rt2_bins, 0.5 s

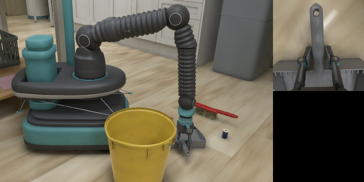R 520 -197 31, 0 -20 -98, -100 0 0, 33. Camera 205 -1216 798, 7 91 -42, 100 -6 4

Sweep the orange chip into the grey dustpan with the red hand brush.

0 128 129 137 128 128 128 97
